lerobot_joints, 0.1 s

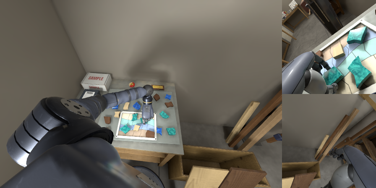R joints 52 73 -25 118 -109 90 -146, 487 -363 438, 0 0 -100, 100 0 0, 96, tips 15 -12 123, 21 106 124, 4 106 125, -13 107 122, -28 104 102. L joints 26 37 -41 78 77 -99 -119, 397 258 30, 0 0 -100, 78 63 0, 22, tips 16 -21 124, 16 -73 125, 6 -45 63, -10 -43 56, -22 -42 51. Torso joints 829. Head 40 50. Camera 109 49 736, 49 41 -77, 64 -77 0
{"right_j1.pos": 52.3, "right_j2.pos": 72.6, "right_j3.pos": -25.4, "right_j4.pos": 118.2, "right_j5.pos": -109.1, "right_j6.pos": 89.9, "right_j7.pos": -145.6, "right_grip.pos": 100, "right_thumb_x.pos": 14.9, "right_thumb_y.pos": -12.0, "right_thumb_z.pos": 123.1, "right_index_x.pos": 21.1, "right_index_y.pos": 105.6, "right_index_z.pos": 124.2, "right_middle_x.pos": 3.9, "right_middle_y.pos": 106.3, "right_middle_z.pos": 125.3, "right_ring_x.pos": -12.5, "right_ring_y.pos": 106.7, "right_ring_z.pos": 121.6, "right_little_x.pos": -28.2, "right_little_y.pos": 104.3, "right_little_z.pos": 102.2, "left_j1.pos": 26.0, "left_j2.pos": 37.2, "left_j3.pos": -40.5, "left_j4.pos": 77.6, "left_j5.pos": 77.4, "left_j6.pos": -98.5, "left_j7.pos": -119.2, "left_grip.pos": 23, "left_thumb_x.pos": 16.1, "left_thumb_y.pos": -21.1, "left_thumb_z.pos": 124.1, "left_index_x.pos": 15.7, "left_index_y.pos": -72.5, "left_index_z.pos": 125.4, "left_middle_x.pos": 6.5, "left_middle_y.pos": -44.6, "left_middle_z.pos": 62.8, "left_ring_x.pos": -10.4, "left_ring_y.pos": -43.2, "left_ring_z.pos": 55.6, "left_little_x.pos": -22.0, "left_little_y.pos": -41.8, "left_little_z.pos": 50.9, "t1.pos": 829.0, "pan.pos": 40.0, "tilt.pos": 50.0}

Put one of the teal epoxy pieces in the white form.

{"right_j1.pos": 52.3, "right_j2.pos": 72.6, "right_j3.pos": -25.4, "right_j4.pos": 118.2, "right_j5.pos": -109.1, "right_j6.pos": 89.9, "right_j7.pos": -145.6, "right_grip.pos": 100, "right_thumb_x.pos": 14.9, "right_thumb_y.pos": -12.0, "right_thumb_z.pos": 123.1, "right_index_x.pos": 21.1, "right_index_y.pos": 105.6, "right_index_z.pos": 124.3, "right_middle_x.pos": 3.9, "right_middle_y.pos": 106.3, "right_middle_z.pos": 125.3, "right_ring_x.pos": -12.6, "right_ring_y.pos": 106.7, "right_ring_z.pos": 121.6, "right_little_x.pos": -28.2, "right_little_y.pos": 104.3, "right_little_z.pos": 102.2, "left_j1.pos": 26.0, "left_j2.pos": 37.2, "left_j3.pos": -40.5, "left_j4.pos": 77.6, "left_j5.pos": 77.3, "left_j6.pos": -98.5, "left_j7.pos": -119.2, "left_grip.pos": 26, "left_thumb_x.pos": 16.2, "left_thumb_y.pos": -18.9, "left_thumb_z.pos": 124.1, "left_index_x.pos": 16.3, "left_index_y.pos": -73.9, "left_index_z.pos": 125.4, "left_middle_x.pos": 6.5, "left_middle_y.pos": -44.6, "left_middle_z.pos": 62.7, "left_ring_x.pos": -10.6, "left_ring_y.pos": -43.5, "left_ring_z.pos": 55.3, "left_little_x.pos": -21.6, "left_little_y.pos": -41.8, "left_little_z.pos": 50.9, "t1.pos": 828.9, "pan.pos": 40.0, "tilt.pos": 50.0}
